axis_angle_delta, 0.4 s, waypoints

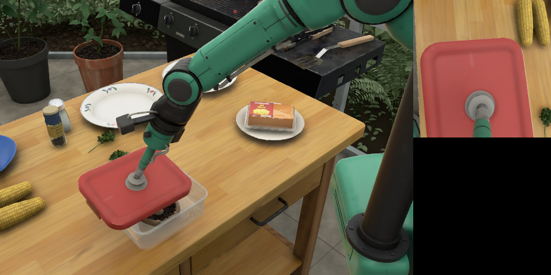R 132 592 135, 2 43 -90, 70 64 32, 0. Camera -497 395 733, 80 6 -60, 7 -100 0

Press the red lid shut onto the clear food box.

position: 3.2 -3.2 -1.2; rotation: -0.98 0.04 -0.19 6.9
